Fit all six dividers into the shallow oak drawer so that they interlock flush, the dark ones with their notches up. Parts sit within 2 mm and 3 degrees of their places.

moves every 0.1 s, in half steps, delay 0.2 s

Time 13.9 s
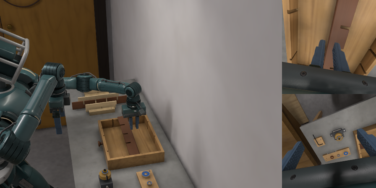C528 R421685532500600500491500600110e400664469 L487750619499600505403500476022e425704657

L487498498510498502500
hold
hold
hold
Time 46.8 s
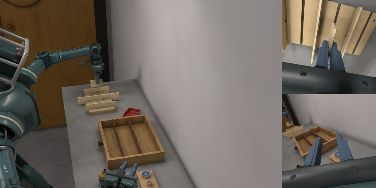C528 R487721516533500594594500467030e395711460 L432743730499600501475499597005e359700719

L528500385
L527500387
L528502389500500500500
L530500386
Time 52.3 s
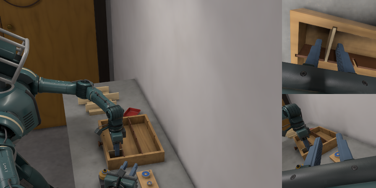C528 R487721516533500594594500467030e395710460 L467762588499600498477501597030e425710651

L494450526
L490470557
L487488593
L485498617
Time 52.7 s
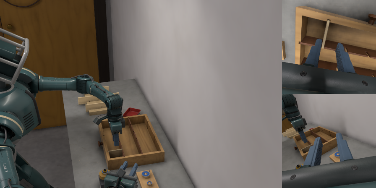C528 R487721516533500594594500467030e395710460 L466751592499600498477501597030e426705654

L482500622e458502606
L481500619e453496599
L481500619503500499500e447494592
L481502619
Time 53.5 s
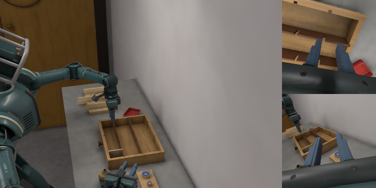C528 R487721516533500594594500467030e395711460 L459750644500600499476501597030e407705694

L481500619
L482502622e432488545
L481508619
L483514620
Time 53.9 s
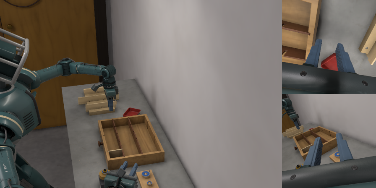C528 R487721516533500594594500467030e395711460 L455750670500600498476502597030e392704707

L483520620
L485522601
L490518568
L494510535
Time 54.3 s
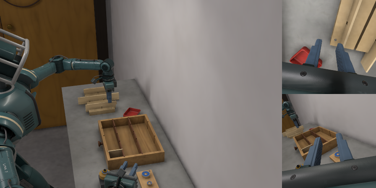C528 R487721516533500594594500467030e395711460 L451754697499600498476501597030e379703714

L498504513
hold
hold
L501512498500498500500
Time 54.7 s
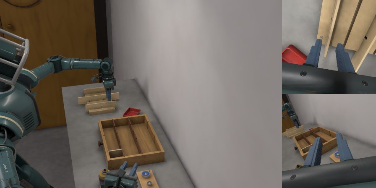C528 R487721516533500594594500467030e395711460 L450755704500600499476501597030e376704715

L501526498
L500538500502498501500
L500540500502498501486
L500534500
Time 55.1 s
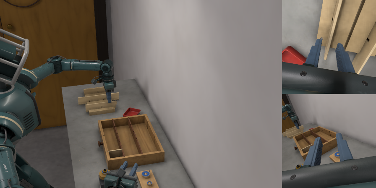C528 R487721516533500594594500467030e395711460 L450759704500600499475501597030e376704715

L500522500
L500510500
hold
hold
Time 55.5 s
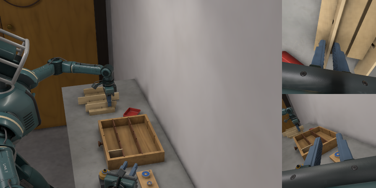C528 R487721516533500594594500467030e395711460 L450766704499600500474500597016e376707715

L500500500500500500484
hold
hold
hold
hold
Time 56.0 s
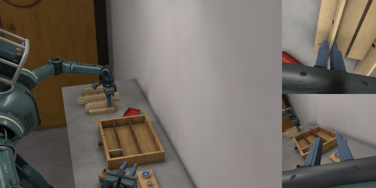C528 R487721516533500594594500467030e395711460 L450766704499600500474500597006e376707715

hold
L501486498
L501468498e499482502
L500450500e499480502
L498440499
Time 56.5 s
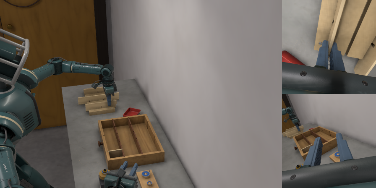C528 R487721516533500594594500467030e395711460 L450764704499600500474500597005e376706715

L501434489
L507434477500502500500
L515446454500512500500
L522462435500524500500
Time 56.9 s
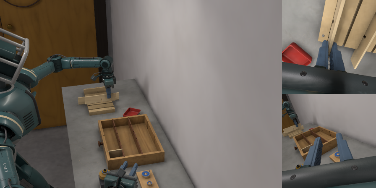C528 R487721516533500594594500467030e395711460 L450750702500600500474500597005e376702715

L524480427500546500500
L524494427500568500500
L524500427500576500500e544496477
L524500427502576501500e542492476
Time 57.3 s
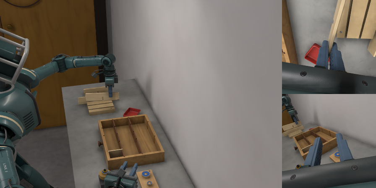C528 R487721516533500594594500467030e395711460 L455743688500600500501500600005e384701712

L524500425500578500500
L524500425500578500500
L524500425500578500500
L524500425500578500500
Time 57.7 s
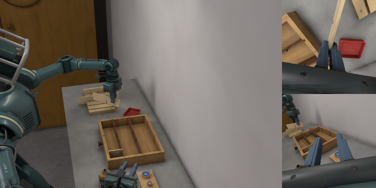C528 R487721516533500594594500467030e395711460 L460743672499600500557500582005e393701706

L524500427500576500500
L524500427500576500500
L524500427500578500500
L524500425500578500500e543492452
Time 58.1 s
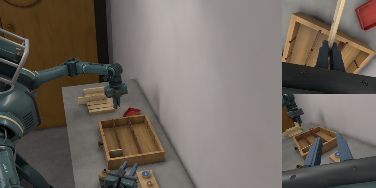C528 R487721516533500594594500467030e395711460 L465743655500600500593500537005e403701698

L524500425500578500500e538490452
L524500427498578499500
L524500427500578500500
L524500425500578500500
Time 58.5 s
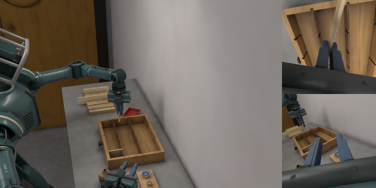C528 R487721516533500594594500467030e395711460 L470743639500600500598500479005e412700688

L523506424500578500500
L523514424500578500500
L524524425500578500500
L523528429500574500500
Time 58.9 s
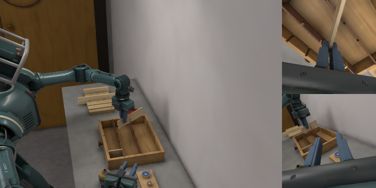C528 R487721516533500594594500467030e395711460 L475744622500600500569500428005e420700675

L516526448500556500500e514500451
L510518469498534499500
L506508487498516499500
hold
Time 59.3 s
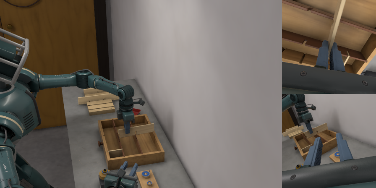C528 R487721516533500594594500467030e395711460 L480750609499600500528500404005e425701661

hold
L500500500
hold
L500504500501502498500
L499510502
L499512502
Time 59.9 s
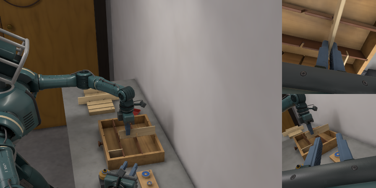C528 R487721516533500594594500467030e395711460 L480751608500600499524499403005e425701659

L500512500
L500516500
L500520500
L500524500
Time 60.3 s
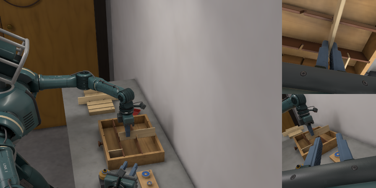C528 R487721516533500594594500467030e395711460 L480754608500600500523500403005e425702660

L500528500
L500522500
L502514501
L500512500
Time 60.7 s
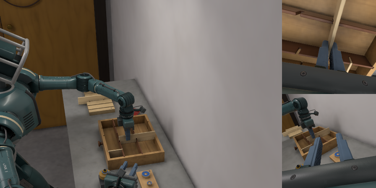C528 R487721516533500594594500467030e395711460 L480759608500600500523500403005e425705660

L500514500
L500520500
L500522500
L500520500
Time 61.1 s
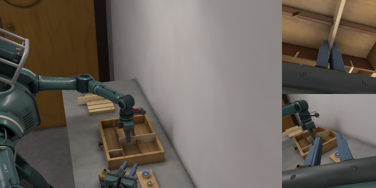C528 R487721516533500594594500467030e395711460 L480762608500600500523500403005e425706659

L500516500
L500508500
hold
hold
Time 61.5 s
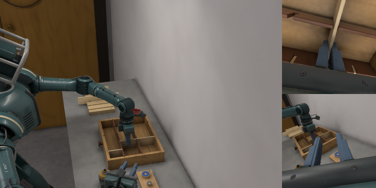C528 R487721516533500594594500467030e395711460 L480766608500600500523500403005e424709659

L500504500500500500513
hold
hold
hold
L500490500500500500512
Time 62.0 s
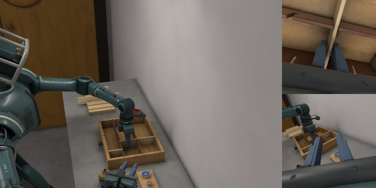C528 R487721516533500594594500467030e395711460 L480767608500600500523500403018e424709659

L500474500
L500456500
L500438500
L496436509500494500500
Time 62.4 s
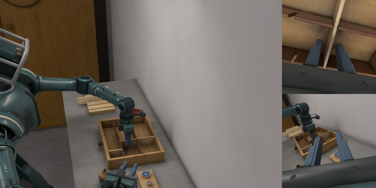C528 R487721516533500594594500467030e395711460 L480764608500600500523500403030e425708659

L489448523500486500500e496468527
L479470550500468500500e486484553
L464488580500446500500e472498582
L454498602500434500500e457510599
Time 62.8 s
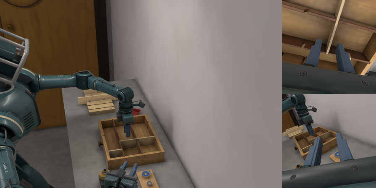C528 R487721516533500594594500467030e395711460 L479751611500600500528500404030e424701662

L452500610500428500500e448510599
L450502609500428500500e439510595
L451502607500428500500e437504585
L451502607500428500500e431498580
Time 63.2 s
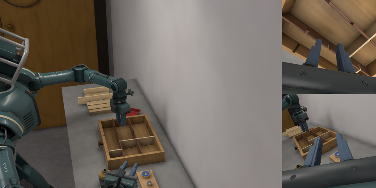C528 R487721516533500594594500467030e395711460 L470750631501600500568499426030e416702682

L452500606500430500500e429502570
L452500606499430502500e425498564
L452502606499428502500
L455500605500430500500
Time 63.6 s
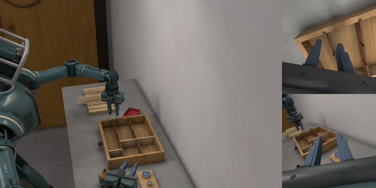C528 R487721516533500594594500467030e395711460 L459750654501600500596499472030e400703701

L452500606500430500500
L451500607500430500500
L451500607500430500500
L452500606500430500500
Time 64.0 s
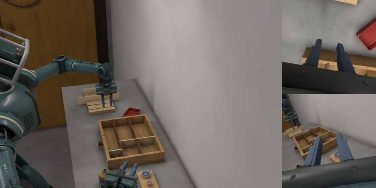C528 R487721516533500594594500467030e395711460 L449750678501600500597499526030e382702712

L452500606500428500500
L452502606499428502500
L451502607499430502500
L452504606500430500500
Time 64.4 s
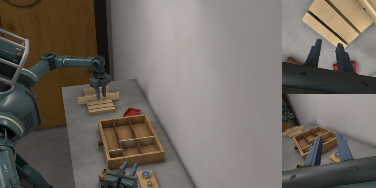C528 R487721516533500594594500467030e395711460 L438750701500600500569500572030e365701718

L452508606502430501500
L452514606502430501500
L453520604500430500500
L460520589500442500500
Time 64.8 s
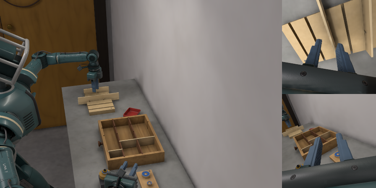C528 R487721516533500594594500467030e395711460 L428751725499600500522500598030e353699720

L474516560500460500500
L487510532500478500500
L495504511
hold
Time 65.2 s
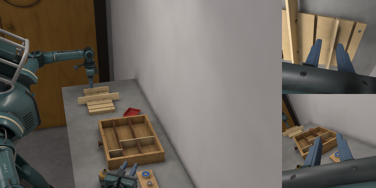C528 R487721516533500594594500467030e395711460 L419755744499600500479500598030e349698720

hold
hold
L500512500
L500526500
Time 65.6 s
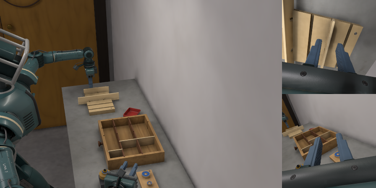C528 R487721516533500594594500467030e395711460 L418755746499600500475500597030e348698720

L501536498
L503540499501500498486
L502534501
L500522500500500500500
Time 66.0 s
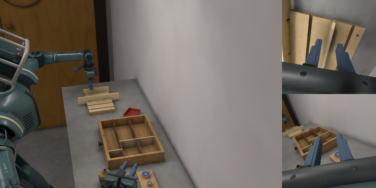C528 R487721516533500594594500467030e395711460 L418760746499600500475500597030e349699720

L500510500
hold
L500500500
L500500500500500500484
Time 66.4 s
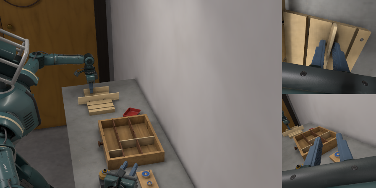C528 R487721516533500594594500467030e395711460 L419765746500600500475500597016e349699720

hold
hold
hold
hold
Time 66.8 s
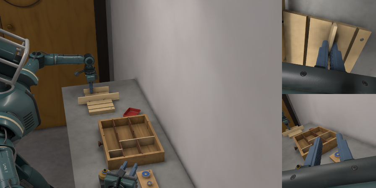C528 R487721516533500594594500467030e395711460 L419765746500600500475500597006e349699720

hold
L500486500
L500470500
L500452500
L499440497
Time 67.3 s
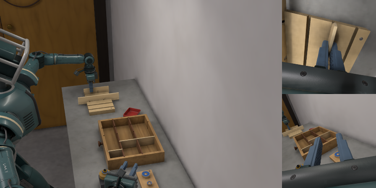C528 R487721516533500594594500467030e395711460 L419763746500600500475500597005e349699720

L504434486
L514436471
L527448442500510500500
L539464417500526500500
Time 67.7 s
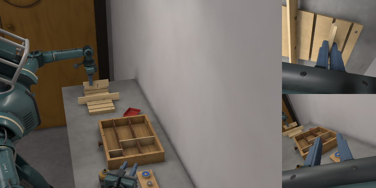C528 R487721516533500594594500467030e395711460 L419750744500600500475500597005e348698720

L546480407502548501500e530500501
L547494405500568500500e538500500
L545500406500576500500e540504499
L545502406500578500500e548506496
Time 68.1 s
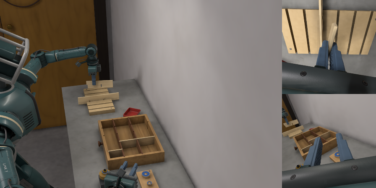C528 R487721516533500594594500467030e395711460 L428743726500600501502499600005e353698720

L546500407500576500500e554504493
L546498407499576502500
L545500406499576502500
L547500405498578499500
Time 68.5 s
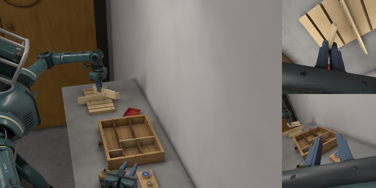C528 R487721516533500594594500467030e395711460 L438744705500600501557499582005e363699719

L545500409498576499500
L545500406500578500500
L545500404500578500500
L546500407500576500500e572498461
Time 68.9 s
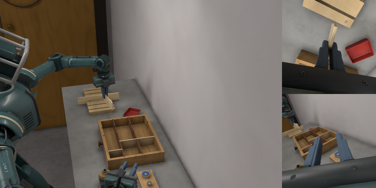C528 R487721516533500594594500467030e395711460 L448744684500600500593500536005e378701714

L546498407500578500500
L547498405500578500500
L545500404500578500500
L545500406498576499500
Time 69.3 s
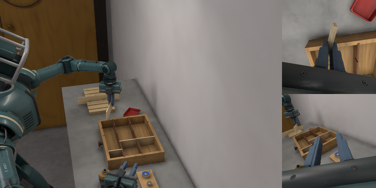C528 R487721516533500594594500467030e395710460 L458743663500600500597500477005e394701705

L544506408498576499500
L545514406500578500500
L546524407500578500500e553496426
L545528410500574500500e548500421
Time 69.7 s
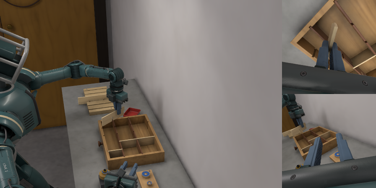C528 R487721516533500594594500467030e395710460 L468745642499600499568500427005e409702691

L533526431500556500500e534506437
L520520458500534500500
L508510484498516499500
hold
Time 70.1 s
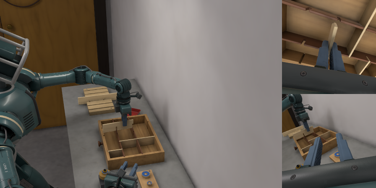C528 R487722516533500594594500467030e395711460 L476750625499600500527500404005e420702675

hold
hold
L499504502
L499508502501498498500
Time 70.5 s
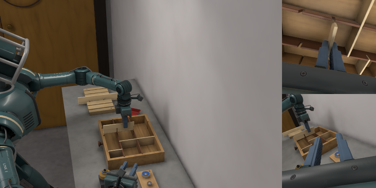C528 R487721516533500594594500467030e395711460 L477751624499600499523499403005e420702673

L499510502
L500512500
L500516500
L500520500
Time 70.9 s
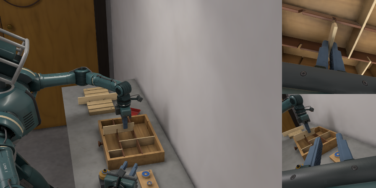C528 R487721516533500594594500467030e395711460 L476753624500600500524500403005e420703674

L502524501
L502526501
L500522500
L500516500
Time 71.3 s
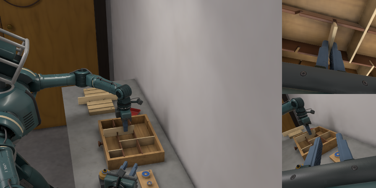C528 R487721516533500594594500467030e395711460 L477757624500600500524500403005e420705674

L500512500
L500514500
L500520500
L500524500
